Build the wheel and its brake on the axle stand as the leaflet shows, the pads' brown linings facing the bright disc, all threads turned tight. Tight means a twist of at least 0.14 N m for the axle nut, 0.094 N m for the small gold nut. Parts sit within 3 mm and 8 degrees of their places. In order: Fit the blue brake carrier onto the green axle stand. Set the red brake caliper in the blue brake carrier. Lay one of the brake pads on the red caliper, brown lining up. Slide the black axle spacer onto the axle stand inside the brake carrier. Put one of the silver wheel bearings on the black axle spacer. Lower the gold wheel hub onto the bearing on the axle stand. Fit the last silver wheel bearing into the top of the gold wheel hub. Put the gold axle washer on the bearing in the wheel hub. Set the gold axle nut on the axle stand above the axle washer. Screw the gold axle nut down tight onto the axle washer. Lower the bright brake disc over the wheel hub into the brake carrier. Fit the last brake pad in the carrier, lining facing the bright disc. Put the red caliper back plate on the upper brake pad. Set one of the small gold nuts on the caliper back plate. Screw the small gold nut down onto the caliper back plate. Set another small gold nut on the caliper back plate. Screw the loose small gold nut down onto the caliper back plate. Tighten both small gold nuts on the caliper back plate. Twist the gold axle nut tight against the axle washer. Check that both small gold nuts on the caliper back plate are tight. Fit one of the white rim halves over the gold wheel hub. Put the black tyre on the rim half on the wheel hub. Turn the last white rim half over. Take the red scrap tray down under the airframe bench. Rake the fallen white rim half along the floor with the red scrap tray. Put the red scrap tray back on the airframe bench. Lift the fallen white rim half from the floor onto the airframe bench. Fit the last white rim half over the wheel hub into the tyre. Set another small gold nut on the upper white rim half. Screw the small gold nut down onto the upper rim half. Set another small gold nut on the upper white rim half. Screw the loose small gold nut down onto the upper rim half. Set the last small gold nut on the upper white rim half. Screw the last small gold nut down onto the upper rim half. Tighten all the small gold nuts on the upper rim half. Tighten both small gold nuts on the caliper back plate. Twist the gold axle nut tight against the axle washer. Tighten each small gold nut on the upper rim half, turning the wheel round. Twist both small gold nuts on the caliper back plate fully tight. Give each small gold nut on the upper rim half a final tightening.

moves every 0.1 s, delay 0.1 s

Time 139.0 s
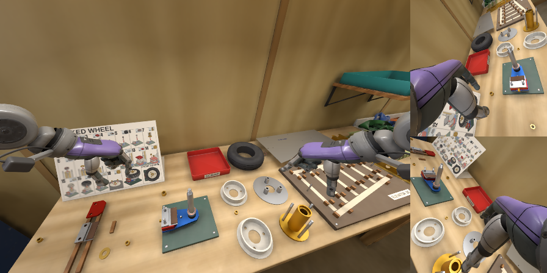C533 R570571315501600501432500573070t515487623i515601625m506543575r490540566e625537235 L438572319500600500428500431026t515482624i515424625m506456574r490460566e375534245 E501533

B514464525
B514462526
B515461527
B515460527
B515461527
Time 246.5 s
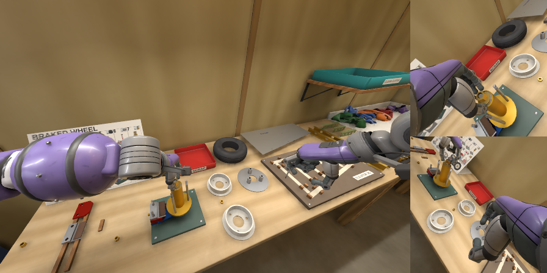C533 R569572314500600500431500572020t517523606i517571607m506543574r490540566e626533236 L476587326501600501498501400028t515475624i524432625m506431625r490460565e401540284 E501533

L500500500499502500500t500497501i500505500m500505500
L500500500499503500500
L500500500500504500500t500496500i500505500m500505500
L500500500500505500500t500494500i500505500m500506500
L500500500500508500500i500505500m500505500
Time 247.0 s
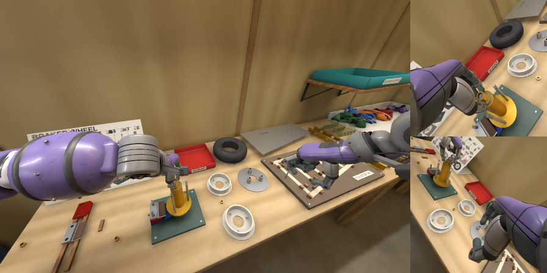C533 R569572314499600500431500572020t517523606i517571607m506543574r490540566e626533236 L476586326500600500494500400020t515471625i524437626m506437626r490460565e400540283 E501533

L500500500500514500500t500495500i500501500m500506500
L500501499500530500500t500500499m500506500
L499501499500546500500t500496499i499505499m500501499e479492478
L499501499500551500500t501491498i499509498m500503498r500500499e483487482
L499500499500549499500t501486496i498512496m499505496r500500497
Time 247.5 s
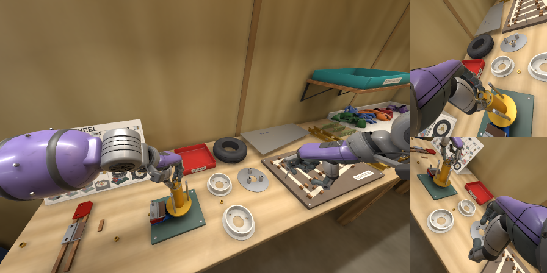C533 R569572314499600500431500572020t517523606i517571607m506543574r490540566e626532236 L476586326500600500446500416014t515467624i524436627m506442626r490460565e394538277 E501533

L499500499500547499500t501486496i498513496m499507496
L499500499500546499500t502488496r500500497
L499500499499545500500i498513496r500500497
L499500499499550500500m500506498
L499500499500554500500r500500497e527506527
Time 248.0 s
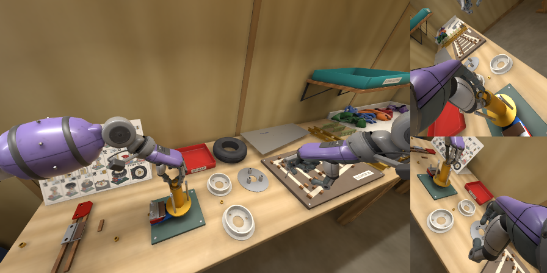C533 R569572314499600500431500572020t517523606i517571607m506543574r490540566e626532236 L476586326500600500401500483010t514465624i525437626m506442625r490459561e394537277 E501533

L499500499500557500500
L499500499499557501500i497514495r500499497
L498500498499556501500e543498531
L498500499500557501500
L497499499500557501500t505488496i498513496r500499499e545491525
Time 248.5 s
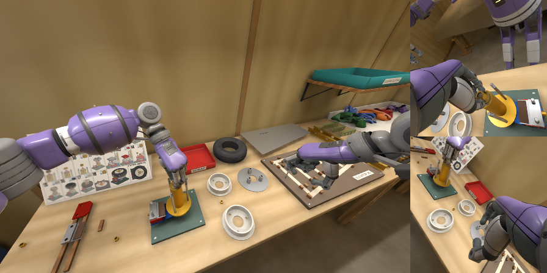C533 R569572314500600500431500572020t517523606i517571607m506543574r490540566e626533236 L476587326502600500432501574010t513465624i524438626m506442625r490458557e411539292 E501533

L497499499500551502500e539488519
L497499500500532502500
L496499500
hold
hold
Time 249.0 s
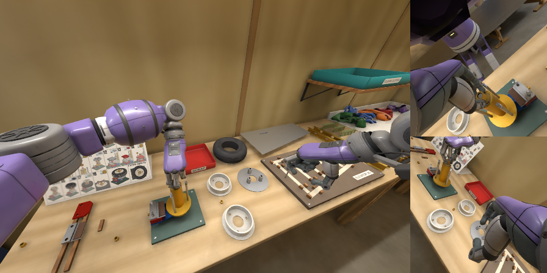C533 R569572314499600500431500572020t517523606i517571607m506543574r490540566e626533236 L477587326502600500485500599010t513466624i525439626m506443625r490458556e426536300 E501533

L495499500500499502500t504491497i498508497m500504498r500499500
L495500500500497502500t501497499i499502499m500501499r500499500
L495500500500493501500t500501500i500499500m500499500r500501500
L495500500499487501500t500501500i500499500m500499500r500501500
L496500500499471501500t501502500i500498500m500499500e478500491
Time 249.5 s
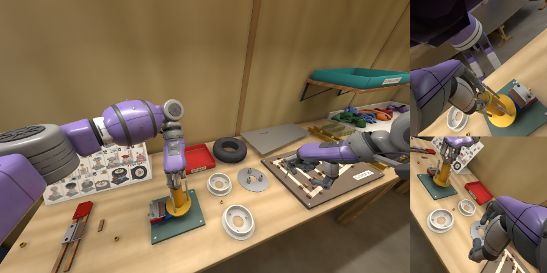C533 R569572314499600500431500572020t517523606i517571607m506543574r490540566e626533236 L477587326501600500478500597014t512467624i524437626m505441625r490458556e425536299 E501533

L496500500500454501500t501502500i500497500m500499500e463500483
L496500499500445501500t501506500i500494500m500494499r500500502e455501476
L497500499499442500500t501506501m501493499r500501505e453500470
L499500500499443500500t501504500m501494498r500502506
L500500499499442500500t501502500i499500499r500501506
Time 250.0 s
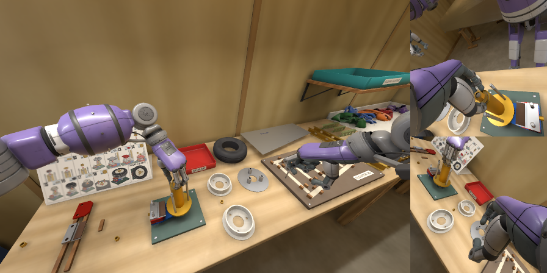C533 R569572314499600500431500572020t517523606i517571607m506543574r490540566e626533236 L476587326500600500413500548028t514474624i524431626m506431625r490459560e408536290 E501533

L500500498500444500500m501500500r500501505e466492469
L500500498500448499500m500502501r500500503
L500499498500452499500t501500500
L501499499500456499500
L501500499500457500500
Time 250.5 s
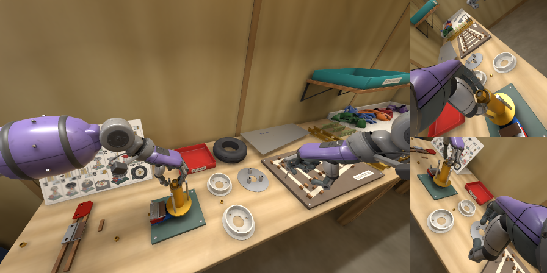C533 R569572314499600500431500572020t517523606i517571607m506543574r490540566e626532236 L475587326500600500409500459029t515475624i524431625m506431625r490460566e393532276 E501533

L501501499500455500500e501512500
L501500500500451500500e507525507
L501500501500447499500
L501499501501445500500
L501499501501459500500
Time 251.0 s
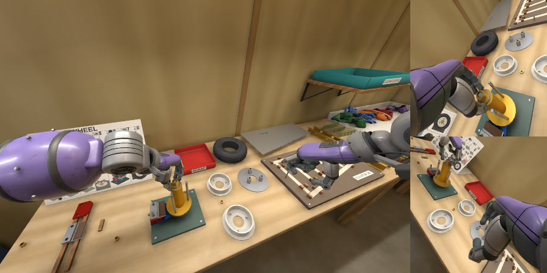C533 R569572314500600500431500572020t517523606i517571607m506543574r490540566e626532236 L476587325501600499471499404028t515475624i523432625m506431625r490460566e395538278 E501533

L500499501501480501500
hold
hold
hold
hold
L502500499499502500500t500497500i500503500m500504500
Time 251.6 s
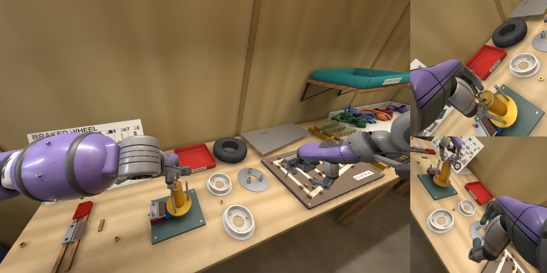C533 R569572314500600500431500572020t517523606i517571607m506543574r490540566e626533236 L476587326500600500498500400028t515475624i523432625m506431625r490460566e401540284 E501533

L503500499499503500500t500496500i500504500m500505500
L502500500500504500500t500496500m500505500
L501500500500505500500t500496500i500504500m500505500
L500500499500508500500t500497500i500504500m500505500
L500500499500514500500t500497500i500504500m500501500
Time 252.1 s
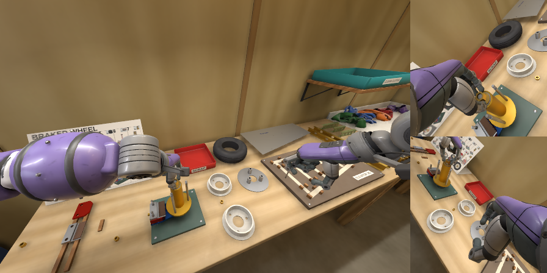C533 R569572314499600500431500572020t517523606i517571607m506543574r490540566e626532236 L477587325500600500492500400019t515470624i523436625m506437626r490460566e400540283 E501533

L500501499500530500500t500496500i500499500m500500499
L499501499499546499500t500501500i500501500m500502499
L498500500500551499500t500496499i500503499m500506498e481487480
L499499501500549499500t500491497i499506498m500509497r500500497
L500499501500545499500t501487496i499508498m500509497
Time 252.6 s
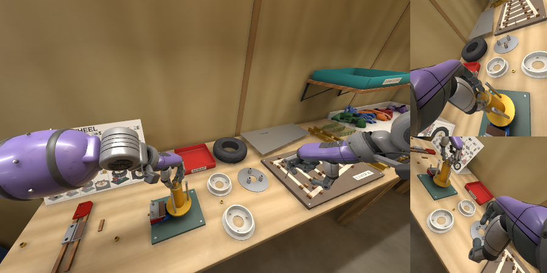C533 R569572314499600500431500572020t517523606i517571607m506543574r490540566e626532236 L476587325499600499438499422016t516468624i524437626m506438626r490460566e393537276 E501533

L500499500500545499500r500500497
L500499500500546499500i499508498r500500497
L500499500500550499500
L500499499500554500500r500500497e526506526
L500499499500556500500r500499497
